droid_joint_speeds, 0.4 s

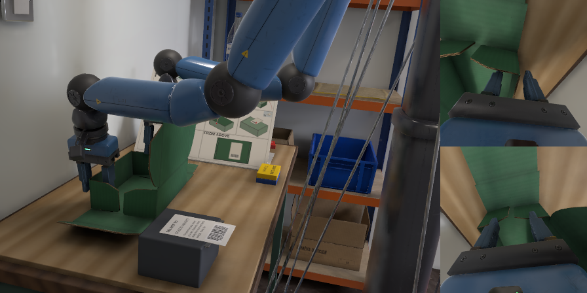R joints -11 7 93 6 -99 -80, 474 -116 93, 1 11 -99, -100 -3 -1, 65. L joints -11 20 68 11 -86 -79, 544 84 55, 0 -19 -98, 100 1 0, 44. Torso joints 785. Base. Camera 85 902 437, 21 -93 -28, -97 -24 7

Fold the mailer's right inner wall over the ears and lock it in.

[0.00, 0.00, 0.00, 0.00, 0.00, 0.00, 0.30, 0.01, -0.01, 0.06, 0.00, -0.04, 0.01, 0.27, 0.001, 0.000, 0.000, 0.000]
